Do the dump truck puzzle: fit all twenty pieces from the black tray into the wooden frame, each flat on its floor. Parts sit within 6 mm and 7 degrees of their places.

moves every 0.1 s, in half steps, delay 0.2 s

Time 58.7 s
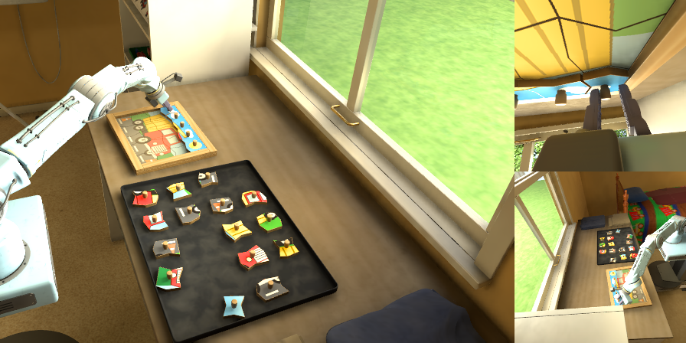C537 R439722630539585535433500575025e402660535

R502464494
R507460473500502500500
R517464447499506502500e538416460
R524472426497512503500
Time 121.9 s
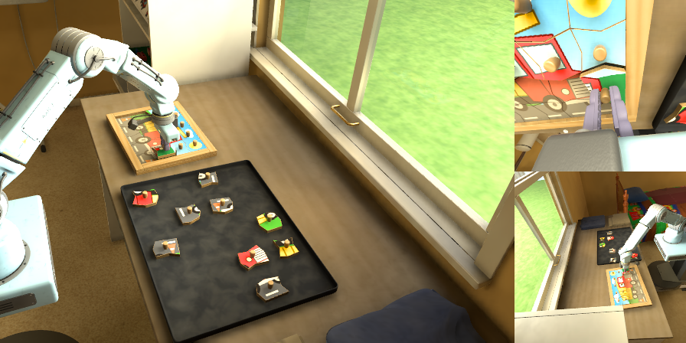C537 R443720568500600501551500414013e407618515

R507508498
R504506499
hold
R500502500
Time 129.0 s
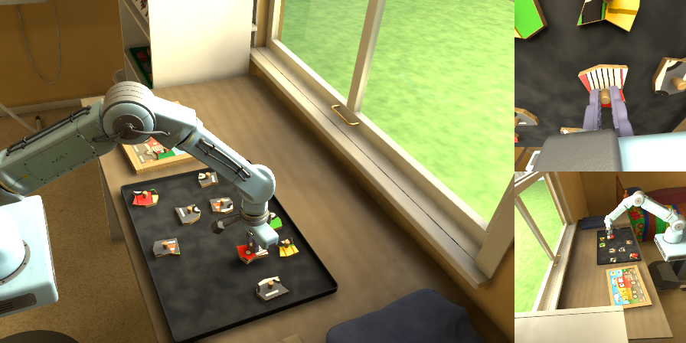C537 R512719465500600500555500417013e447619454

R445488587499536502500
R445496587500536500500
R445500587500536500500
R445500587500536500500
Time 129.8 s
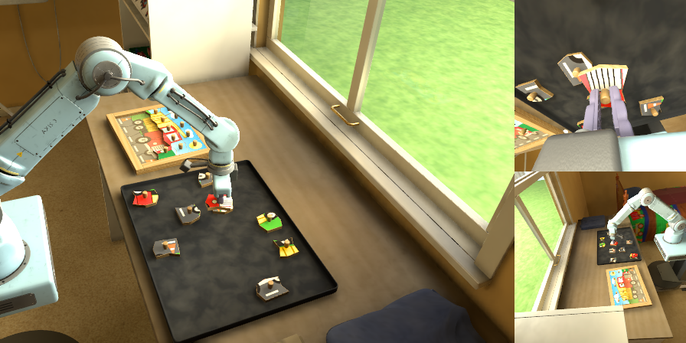C537 R490711501500600500508500400013e430608479

R445500587500538500500
R445500585500538500500
R443500587500536500500
R445500587500536500500
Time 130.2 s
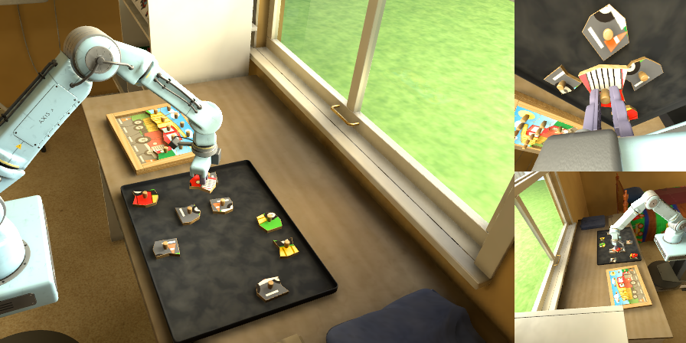C537 R478711520500600500480500402013e421607492

R445500585500538500500
R443500587502538501500
R445500585502536501500
R445500585499538502500
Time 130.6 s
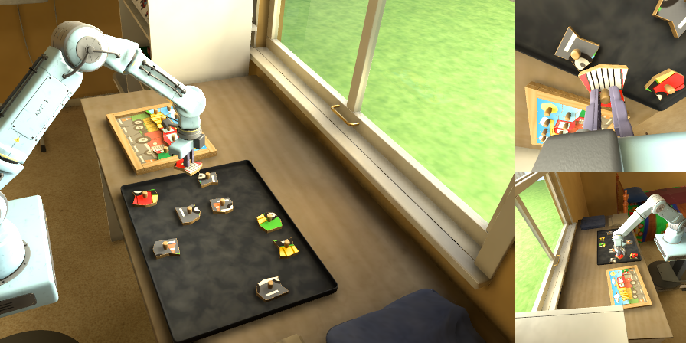C537 R465711539501600500453500412013e410609504

R445500587500538500500
R445500585500536500500
R445504585500534500500
R446510581500530500500
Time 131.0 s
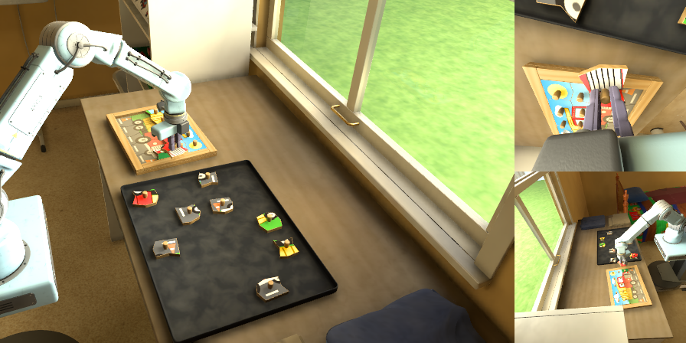C537 R453711558500600500430500428013e400614515

R451520573502522501500
R463526555
R479528531500502500500
R491524514
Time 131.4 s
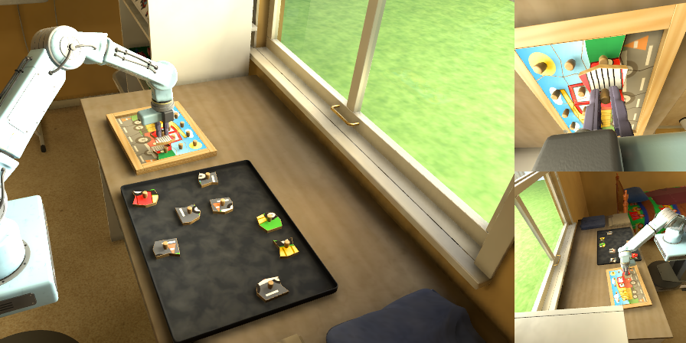C537 R442713576500600500416500445013e391622524

R499516504
R500508500
R500502500
hold
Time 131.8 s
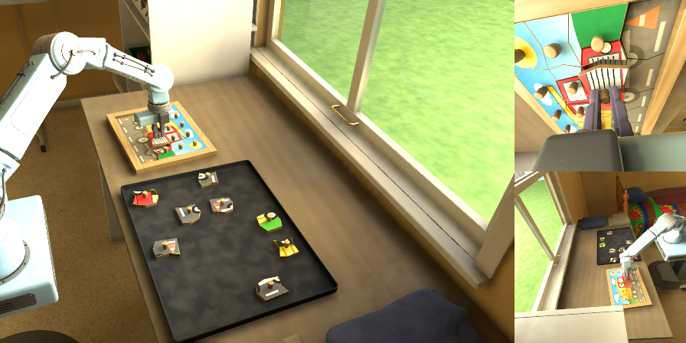C537 R439718580500600500416500446013e390627528

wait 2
R497502497501502498500
R493504496
R490506497498500499500
R496508499498500499500
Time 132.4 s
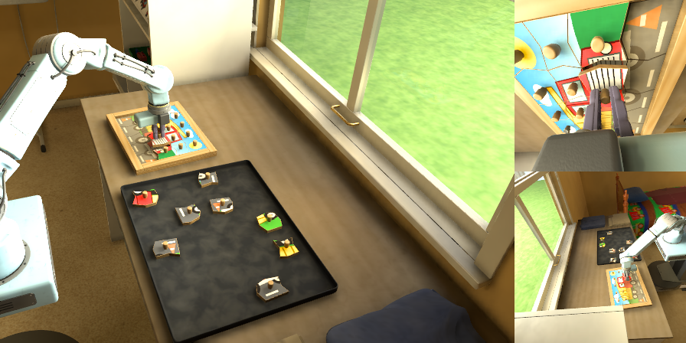C537 R439719580501600500415501447013e390627528

R498510499
R500510500
R500510500
R504508499
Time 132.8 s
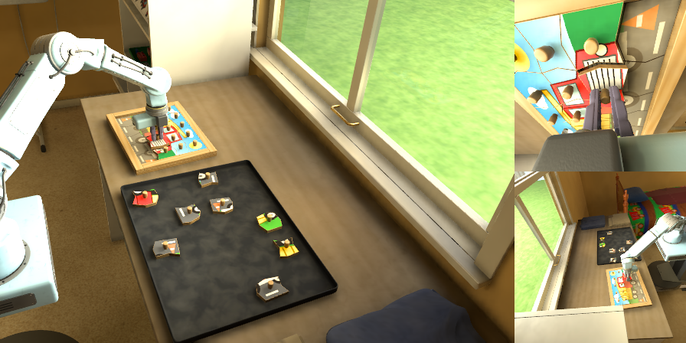C537 R437721580501600500415501447013e389627528

R507508498
R506508500
R502506501
hold
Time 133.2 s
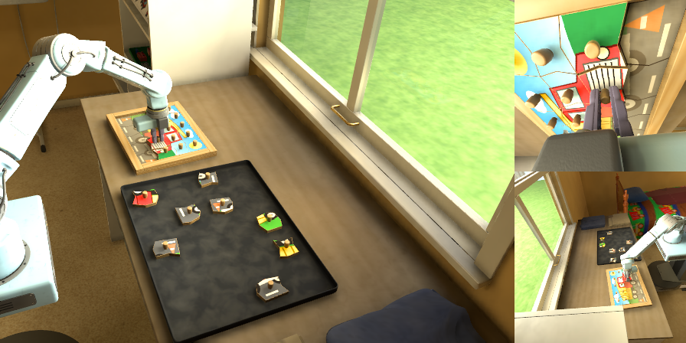C537 R438722580501600500415501447013e390628529

hold
R500502500500500500512
hold
hold
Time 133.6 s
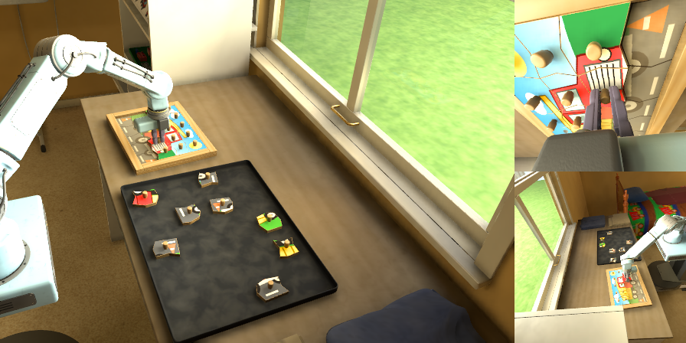C537 R438723580501600500415501447013e390629529

hold
R502498501
R502492501
R504484501
R502470501
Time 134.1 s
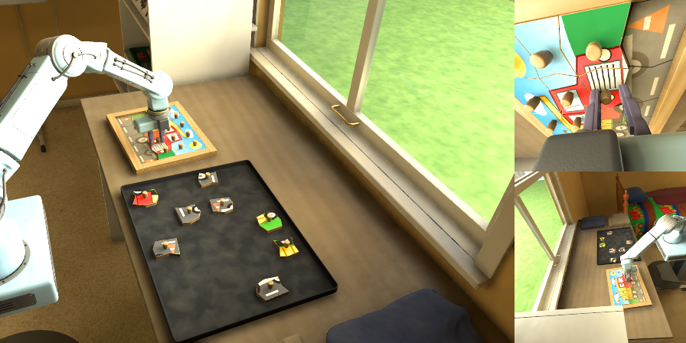C537 R438723580501600500415501447025e390629529

R500460487
R500456454
R502460423
R502472402
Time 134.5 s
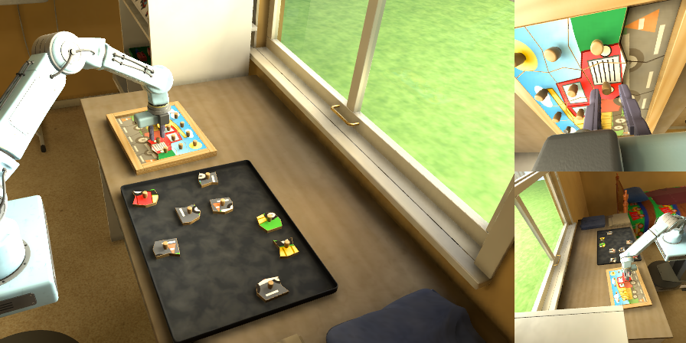C537 R439717579501600500415501447025e389625527

R500488395499498502500
R502498391499496502500
R502500391
R503500387
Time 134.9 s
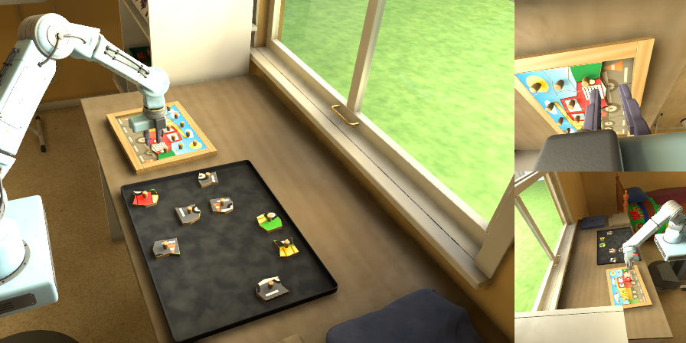C537 R439711556501600500416501446025e389608514

R502502389499498502500
R503506392
R503514398500498500500
R502524416
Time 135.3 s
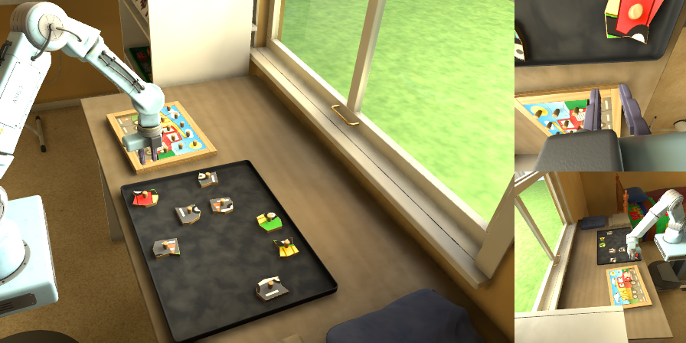C537 R440711535500600500417500445025e392600505

R501532437
R500534468
R499528489
R501514498
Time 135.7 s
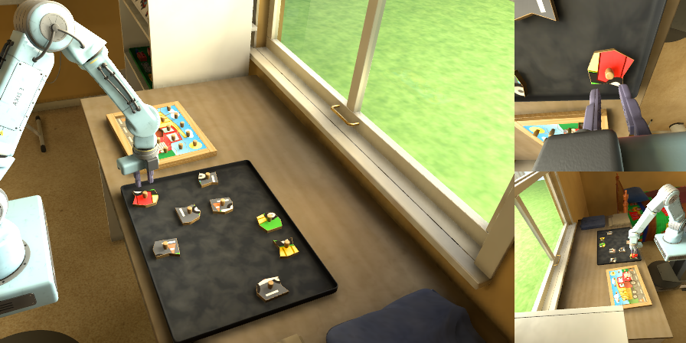C537 R440716516500600501417501444025e398597498

hold
R500500500
hold
R500502500
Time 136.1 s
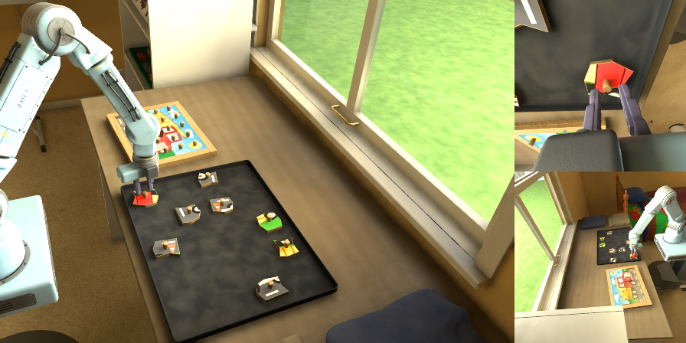C537 R440720515500600500417500444025e400598499

R500506500
R501512498497498501500
R501518498
R498522499500500500500
R496518499
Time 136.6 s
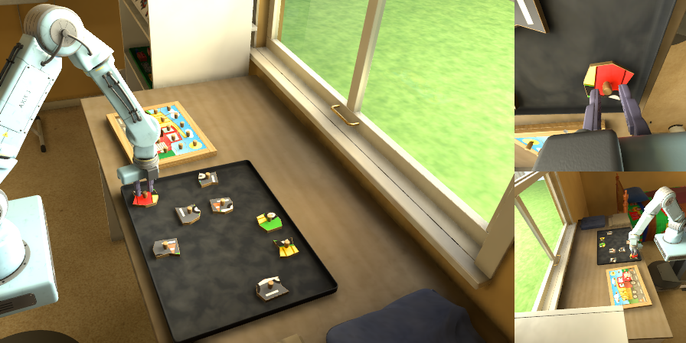C537 R440722515500600499418499443025e401600499

R496512499
hold
hold
R500500500500500500485
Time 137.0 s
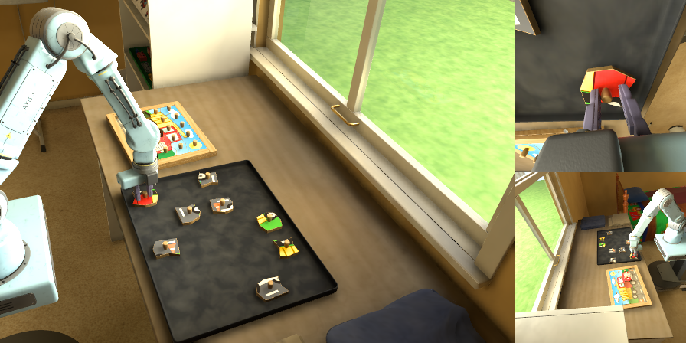C537 R440725514500600499417500444025e403602501

hold
hold
hold
hold
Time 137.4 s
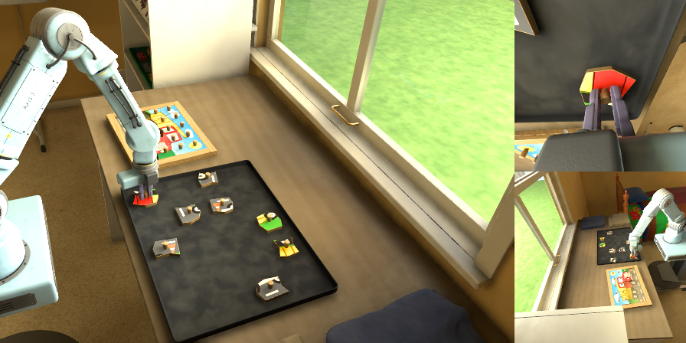C537 R440725514500600499417500444013e403602501

R500500500500500500497
R500500500500500500497
R500500500500500500497
R500500500500500500505
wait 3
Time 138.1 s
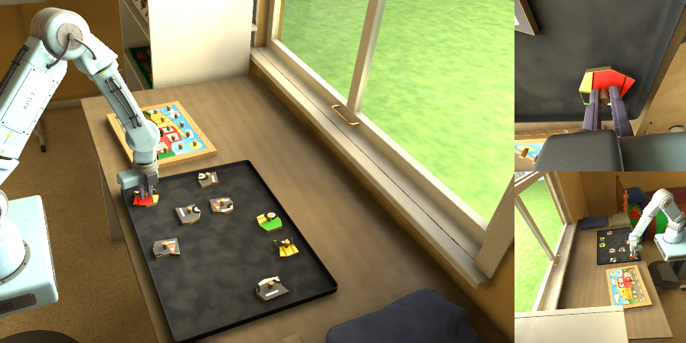C537 R440725514500600499417500444013e403602501

hold
R500482500
R501464504
R496446524500492500500
R495440549500480500500
R490452570500462500500
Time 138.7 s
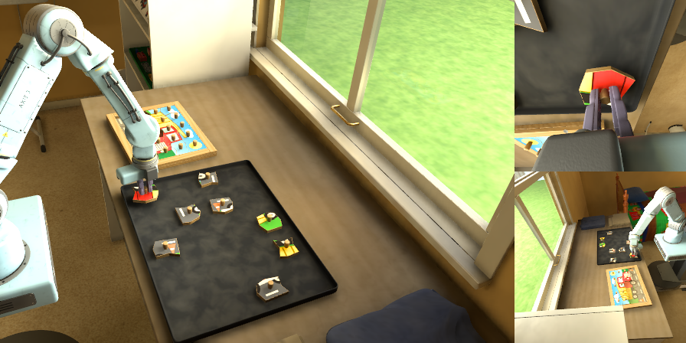C537 R439720515500600500418500443013e401599500

R490472583500446500500
R488490589500438500500
R489496587502436501500
R487498586502434501500
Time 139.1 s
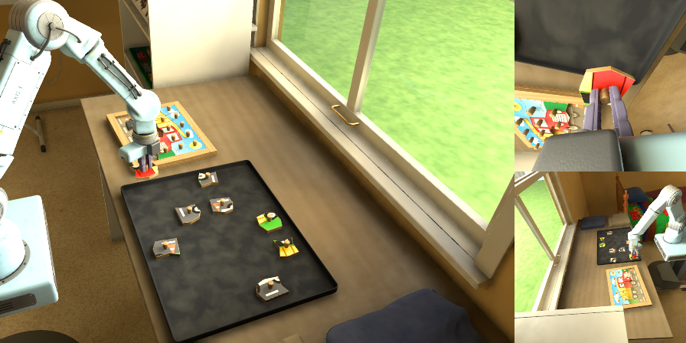C537 R438711531500600499440499420013e394597500

R487500586500436500500
R487500586500436500500
R486500588500436500500
R488500584502436501500
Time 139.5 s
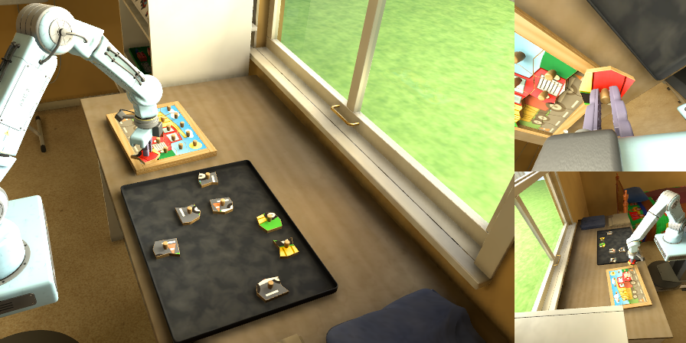C537 R435711550500600499486499401013e395602506

R487500586502436501500
R490500583502436501500
R488502582500438500500
R489504585500440500500
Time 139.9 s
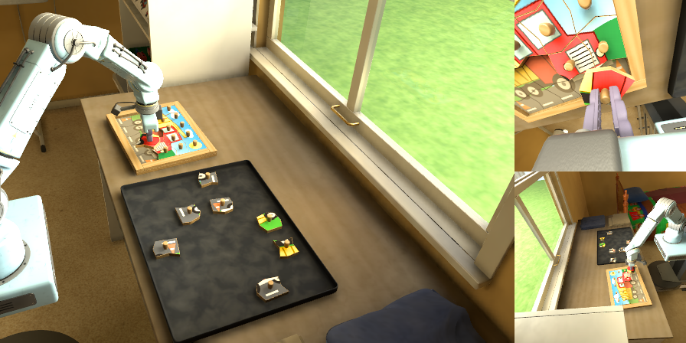C537 R432711571499600499541500409013e398612514

R486510588500446500500
R490520577503464499500
R492528563503482499500
R496528539
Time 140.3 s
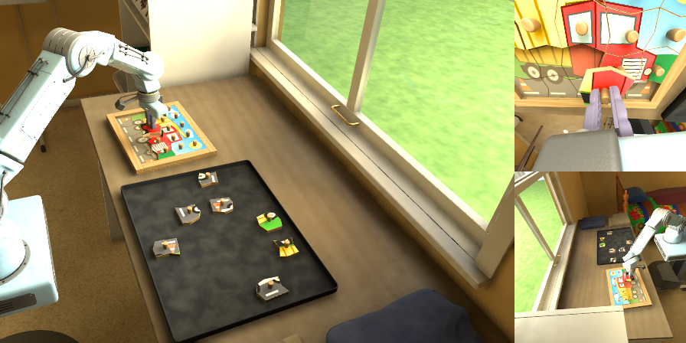C537 R429712588500600499570499429013e399622521

R497524516
R501514503500500500500
R500508500
hold
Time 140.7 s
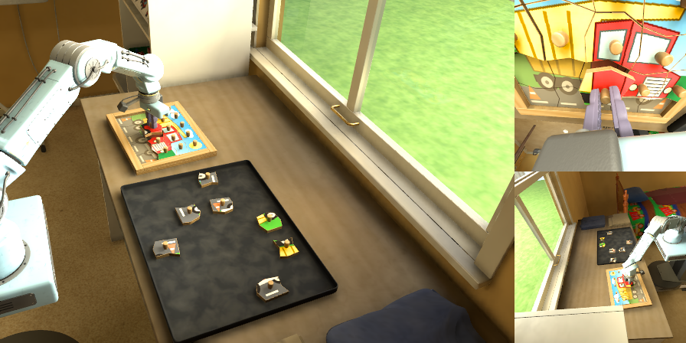C537 R429718595500600499573500432013e399631526

hold
hold
R499500502
R496502505
R496506507
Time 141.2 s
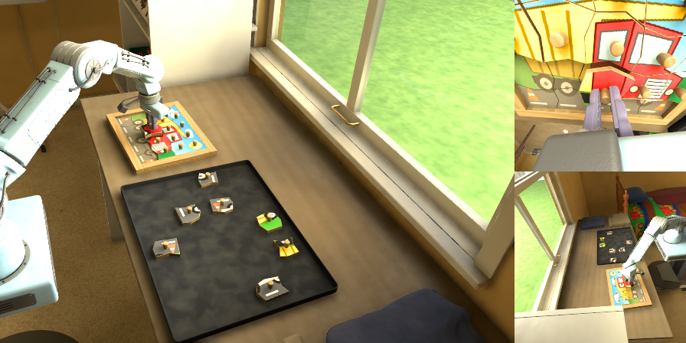C537 R428719595500600499574499432013e400632527

R497508503
R499508502502500501500
R500510500
R500510500
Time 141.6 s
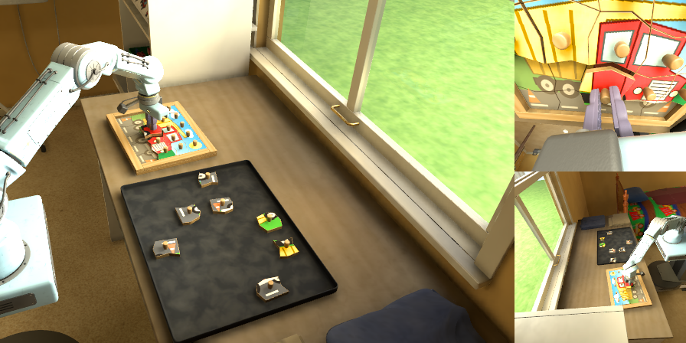C537 R428720596500600499574499432013e399633528

R503510499
R507508498
R507508498
hold
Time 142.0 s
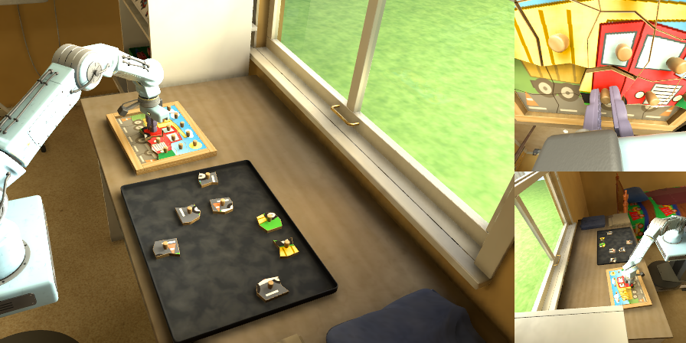C537 R428722595500600500574500432013e400634528

R500504500
hold
hold
R500502500500500500512
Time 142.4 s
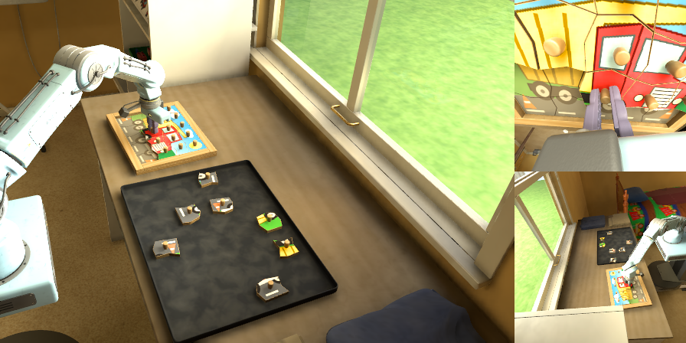C537 R429723595500600500574500432013e400635528

hold
hold
hold
R500498500
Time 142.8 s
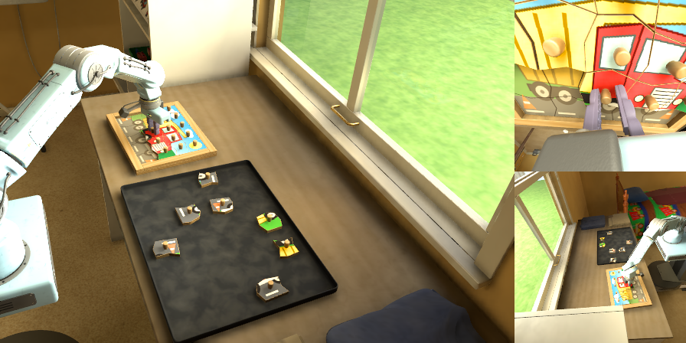C537 R429723595500600500574500432024e400635528

R499494502
R499486502
R500472500
R504460493
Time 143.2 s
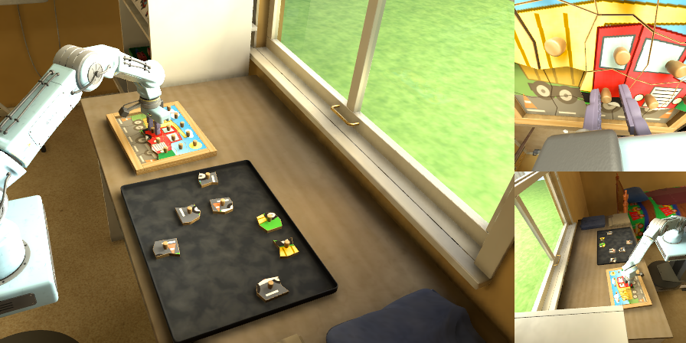C537 R429723596500600500574500432025e400635528

R524454472
R549456446
R565470429
R568486421
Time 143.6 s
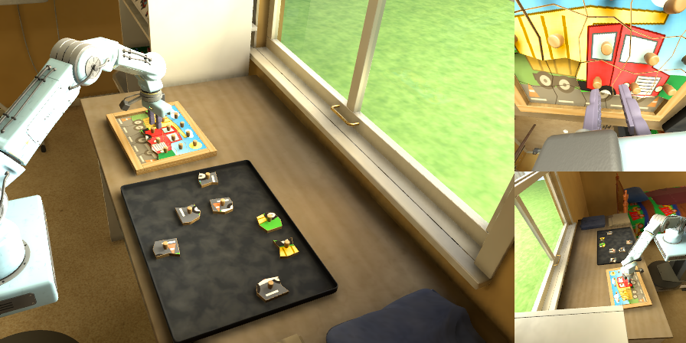C537 R432714591500600500574500432025e401629525

R571496418
R573498416
R573500416
R573500416
